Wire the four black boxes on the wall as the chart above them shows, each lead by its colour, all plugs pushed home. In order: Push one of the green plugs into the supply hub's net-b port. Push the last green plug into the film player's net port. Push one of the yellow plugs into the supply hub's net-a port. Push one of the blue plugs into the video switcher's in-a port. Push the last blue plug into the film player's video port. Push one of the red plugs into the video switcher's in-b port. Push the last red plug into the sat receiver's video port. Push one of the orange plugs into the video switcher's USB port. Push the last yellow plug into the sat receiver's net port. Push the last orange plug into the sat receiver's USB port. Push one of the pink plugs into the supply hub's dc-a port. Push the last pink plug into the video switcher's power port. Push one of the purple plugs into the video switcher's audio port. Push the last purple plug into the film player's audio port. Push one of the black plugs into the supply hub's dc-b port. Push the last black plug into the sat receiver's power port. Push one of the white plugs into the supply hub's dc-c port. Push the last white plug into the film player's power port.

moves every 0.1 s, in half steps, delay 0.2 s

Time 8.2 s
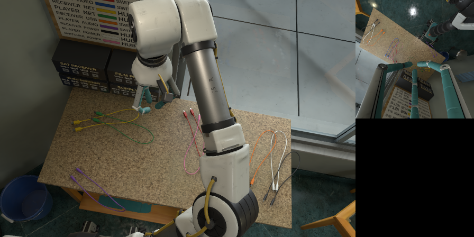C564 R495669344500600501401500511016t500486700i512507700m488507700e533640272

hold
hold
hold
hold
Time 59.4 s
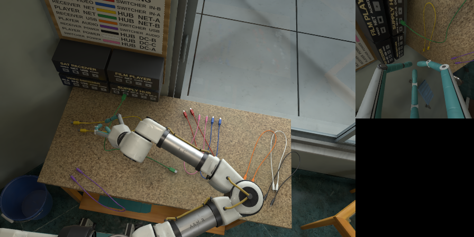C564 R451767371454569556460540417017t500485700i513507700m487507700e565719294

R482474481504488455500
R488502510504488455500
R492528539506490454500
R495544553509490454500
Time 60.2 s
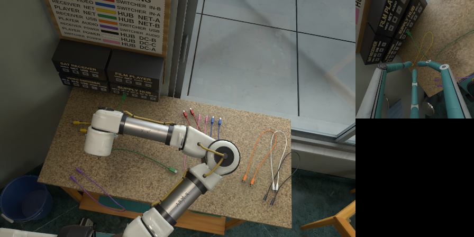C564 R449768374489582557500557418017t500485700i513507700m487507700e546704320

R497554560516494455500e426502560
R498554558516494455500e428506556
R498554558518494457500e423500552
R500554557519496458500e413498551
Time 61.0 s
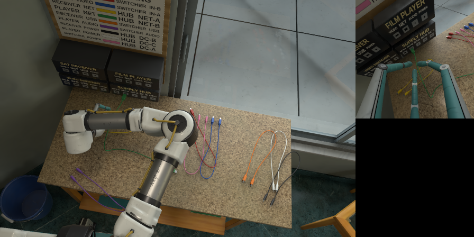C564 R452787397525565572537562431017t500485700i513507700m487507700e517703341

R501554555524500459500
R501556552525500461500
R500554551524500462500e399544525
R499550548524500465500e396538519
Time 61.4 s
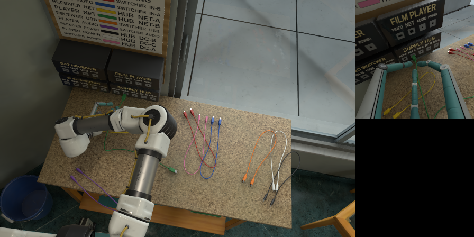C564 R453796408538546580553560440017t500485700i513507700m487507700e501710348

R501538541520500469500e411536511
R500528530516500477500e441536506
R501514517
hold
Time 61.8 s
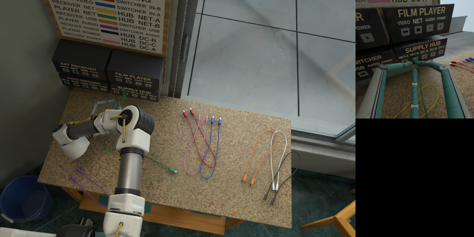C564 R454803416546526585565555448017t500485700i513507700m487507700e483717351

hold
hold
hold
hold
hold
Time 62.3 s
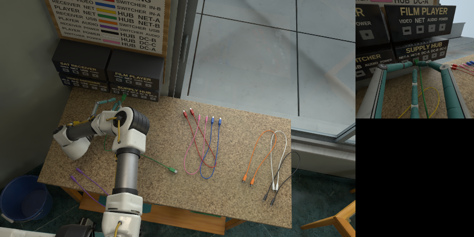C564 R454804418547522586567555450017t500485700i513507700m487507700e479720351

R499500501500498500500
R502502507
R508504512
R512506516501496499500
R514508518
R515510513
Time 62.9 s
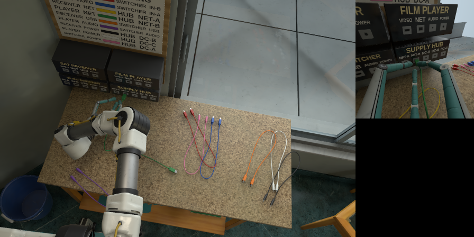C564 R455805419546522586567555450017t500485700i513507700m487507700e480720351

R513510509500498500500
R513510504
R511508502
R508504500
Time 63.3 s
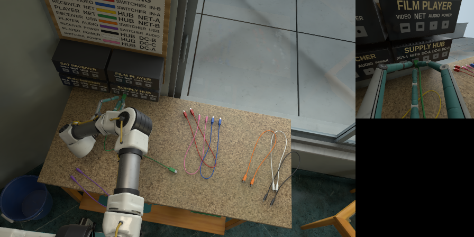C564 R458807422544521587568554452017t500485700i513507700m487507700e482721351

hold
hold
R499498499
hold
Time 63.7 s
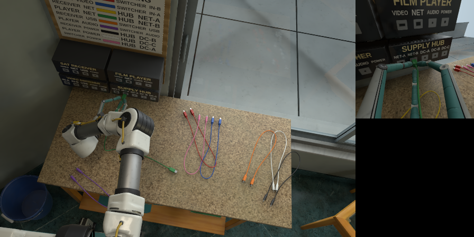C564 R459808423544522587569555452017t500485700i513507700m487507700e483722351

hold
hold
Ri493496500m507496500
hold
Ri490494499
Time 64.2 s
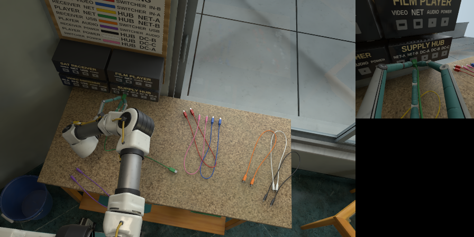C564 R460808423544522587569555452017t500485700i513507700m487507700e483722351

Ri488492497m504498499
Ri486491496m507497498
Ri484489494m510497497
Ri483488492m514497496
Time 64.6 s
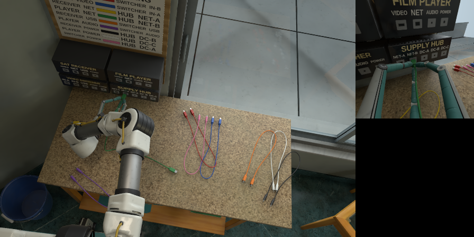C564 R460808422544522587568555452010t500485700i508505701m491504701e483722351

Ri485489492m517498495
Ri487489492m519499493
hold
Ri501499499m498499500
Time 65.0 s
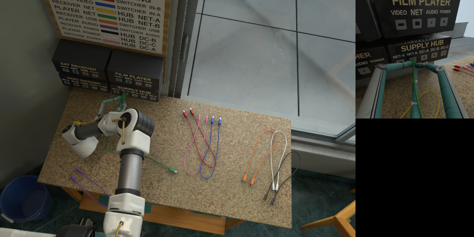C564 R460808422544522587568555451006t500483700i505504700m496504700e483722351

hold
Ri498497498
Ri496495498m496496501
Ri494492497m497495500
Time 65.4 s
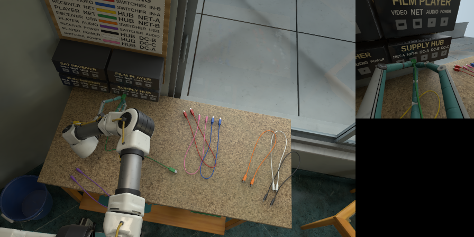C564 R460808423544522587568555452008t500484700i507506700m495505700e483722351

R499496501i493490496m498495499
R500496503
R500496506
R503496508i498497500m503504500
R502494513i497496500m504505500
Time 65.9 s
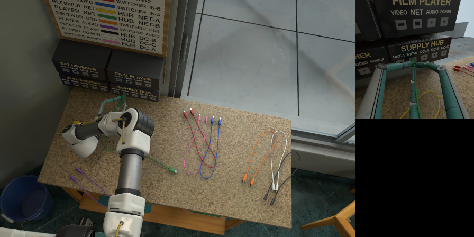C564 R460808423544522587568554452009t500484700i507505700m492499699e483722351

R504494517500500500500i495494500m506508501
R504496520i494490499m507507500
R504496522i493486497m508506499
R501496525i493482496m507499498
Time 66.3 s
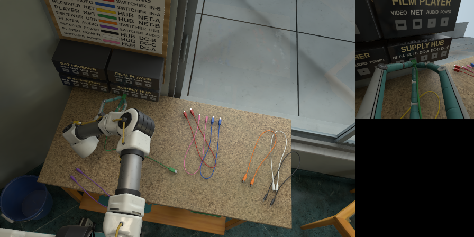C564 R460808423544522587568554451009t500485700i507508700m493504700e483722351

R500496527500498500500
R499496528i502492500m497493500
R496500502500500500500i503490499m497493499
R494498500i502486499
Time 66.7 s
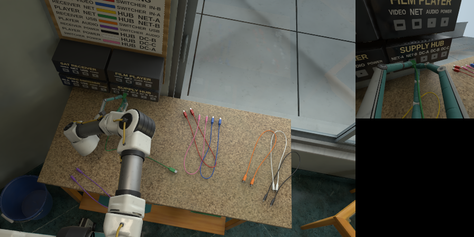C564 R461808424545522586568554451010t500484700i505507700m497510700e484722351

Ri502482498m497489498
Ri499480497m499490498
Ri496479496m500492498
hold
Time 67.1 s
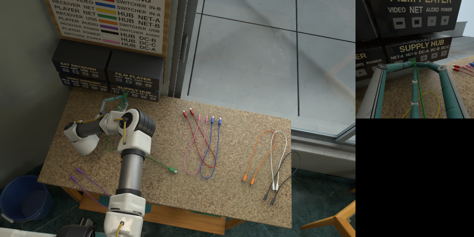C564 R461809424546523586568554450009t500484700i508505700m493503699e484722351

R495492506501496499500t500505499i499502498m498508501
R493490505t500503499i505506499m493511502
R493492502t500503499i505505498m492513502
R494494492i506502499
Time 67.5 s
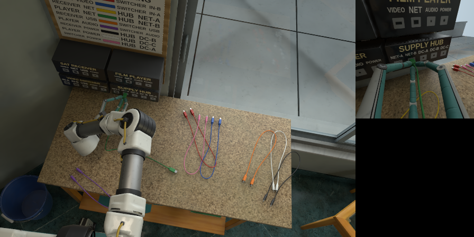C564 R461809424545523586568554450010t500483700i509504701m493498698e484722351

R494496483i503501500m499501500
R489492474t500499500i500499500
R483488465m502497499
R472482448i498499500
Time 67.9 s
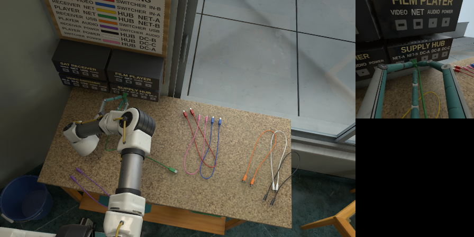C564 R460808424544522587569554451020t500486699i515509699m485510700e484721351

R463474431m501499500e476482503
R456466414501500501500e455468502
R453462406e431454502
R462462408503506503500
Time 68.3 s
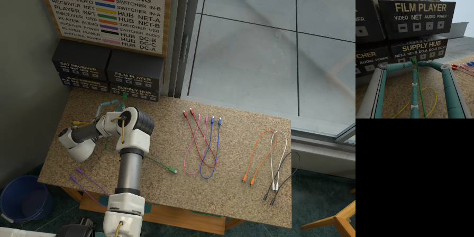C564 R457806416544523587569554451017t500485699i513508699m487507699e482720351

R475466418502512507500e450470498
R498474434502520513500e470472497
R520480451502526518500e481468497
R536488460503532524500e500470497
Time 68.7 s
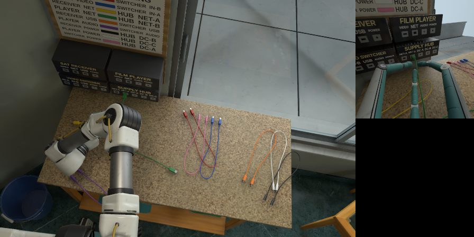C564 R450800400545523586566556450017t500485699i513508699m487507700e472713351

R547488469506534527500e523480499
R550490472506536527500e538490500
R551490474506538527500e537484498
R550490472507538525500e540484498
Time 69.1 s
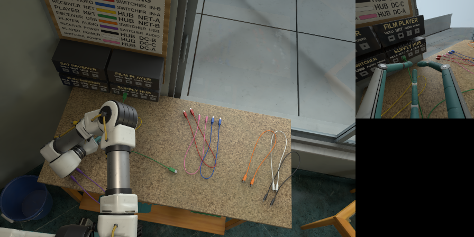C564 R457797392555528578549565442017t500485699i513508699m487507700e471707350

R548490474508538527500e541486497
R550492472508538524500e541488497
R550492475508540524500e535478494
R550494475510540522500
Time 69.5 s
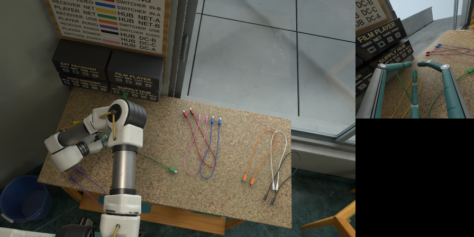C564 R467796386566536566524573436017t500485699i513508699m487507700e478705350

R547498475510540522500
R544508475511540521500
R541520478512540519500
R537530483511540518500
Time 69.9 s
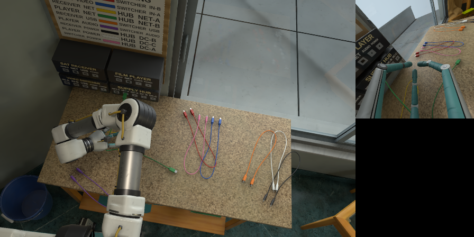C564 R476796381575543551497578438017t500485699i513508699m487507700e486703349

R535536486512540516500
R535538486512542516500
R535540483512542516500
R533540484513542515500
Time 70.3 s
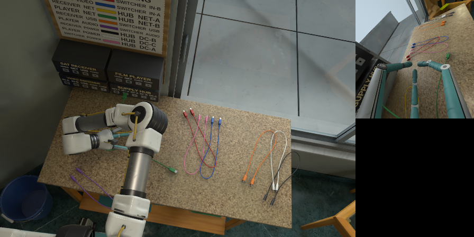C564 R484802377580549535474580447017t500485699i513508699m487507700e494708349

R535540483512540514500
R535540486513540512500
R536540484513542512500
R535540486513544509500
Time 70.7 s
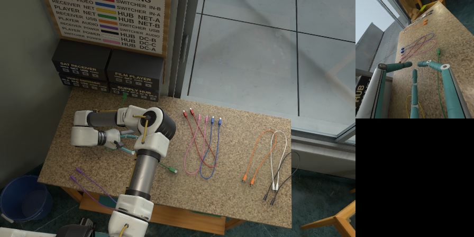C564 R491809374582555518454580462017t500485699i513508699m487507700e501715348

R536540484513544509500
R536540484512542508500
R536540484513542506500
R536540484513542506500e529530486
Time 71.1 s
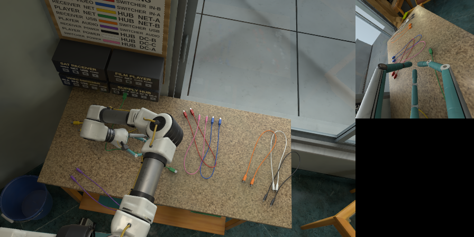C564 R497817370580560501441579482017t500485699i513508699m487507700e507722346

R535540486514544505500
R536540484513542504500
R536540484513542504500
R532544486510538504500
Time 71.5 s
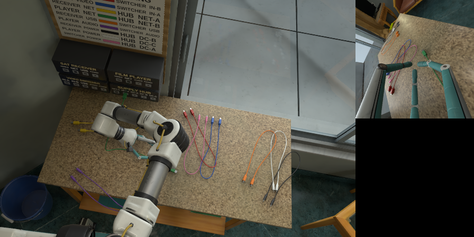C564 R504825367576563485436577505017t500485699i513508699m487507700e513727344

R525548490509532502500
R517548491507522501500
R508540494
R503528497503504500500
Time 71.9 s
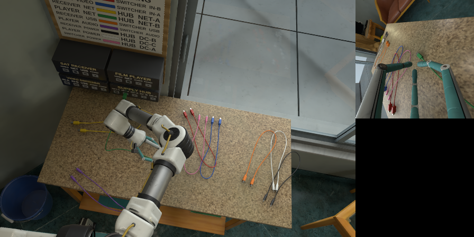C564 R510834364569566471438575525017t500485699i513508699m487507700e517733341

hold
hold
hold
hold
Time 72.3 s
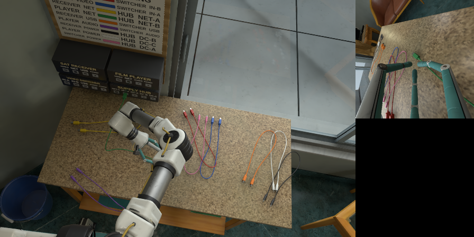C564 R511840363568567469440574529017t500485699i513508699m487507700e517737340

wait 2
R501502493
R506506487500502500500
R516514479
R521518474499502501500
R524522471499502501500
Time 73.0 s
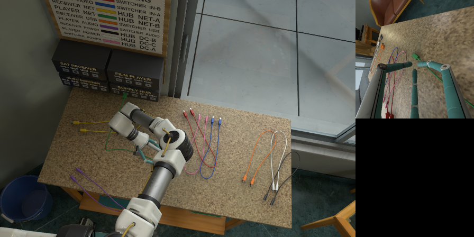C564 R511840363567567469440574529017t500485699i513508699m487507700e517738340

R523524472
R519524476
R512524484
R508520491
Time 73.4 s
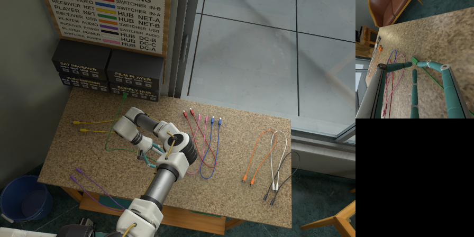C564 R516844358567567468440574530017t500485699i513508699m487507700e521739338

R505518494500502500500
R501514496
R501510496
hold
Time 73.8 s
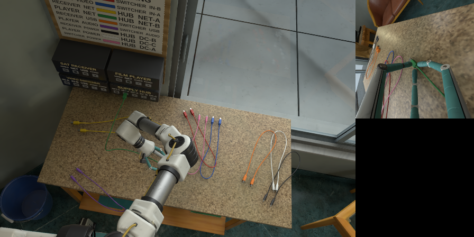C564 R518849356566567467440574530017t500485699i513508699m487507700e522742336

Ri500500501
hold
Rm500502500
R499500499i501502501
Ri487494496m513494496
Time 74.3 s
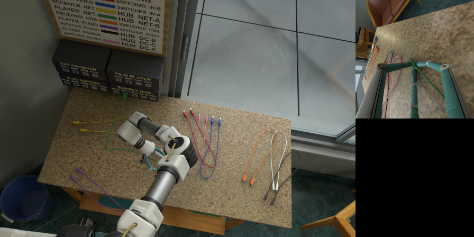C564 R518850356566567467440574530015t500485699i512506699m488506699e522743336

Ri482491494m518492495
hold
Ri486497496m513497496
Ri486499496m512499496
hold
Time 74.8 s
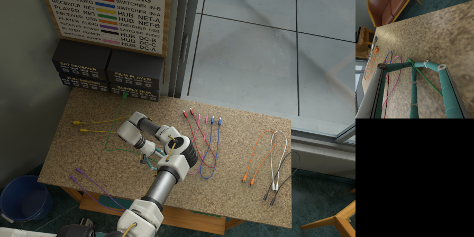C564 R518850356566567467440574530008t500485699i508501698m493501698e522743336

Ri487499496
Rm513499496
hold
hold
hold
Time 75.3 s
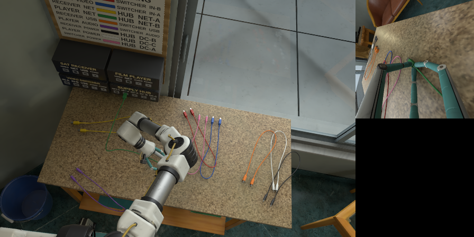C564 R518850356566567467440574530007t500485699i507502699m493502698e522743336

hold
R500498497
hold
hold
R499496499
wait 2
R497494497
R496488499
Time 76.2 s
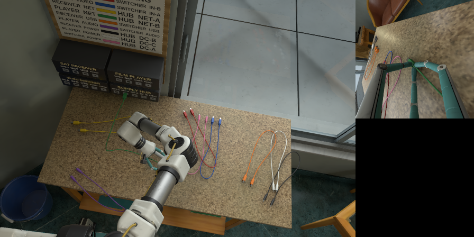C564 R518850356566567467440574530007t500485699i508502699m493502699e522743336

R494476500
R492464503
R489452503
R486448503
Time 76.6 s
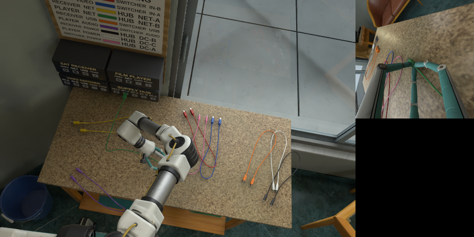C564 R518848356566567467440574530007t500485699i507502699m493502699e522742336

R486452503
R489462503
R493476502
R496488499499500499500
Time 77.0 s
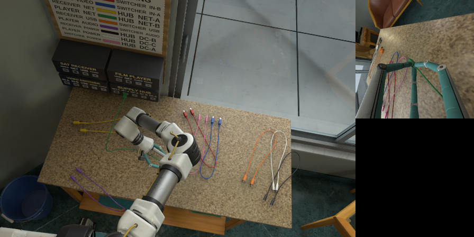C564 R516840357566567467440574530007t500485699i507502699m493502699e524737337

hold
hold
hold
R499498499 B498497500
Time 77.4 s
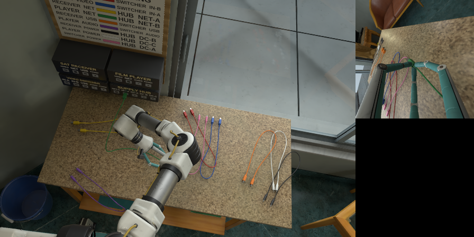C564 R516838357566567467440574530007t500485699i507502699m493502699e524736337

B494488500
B489475500
B484462500
B479452500
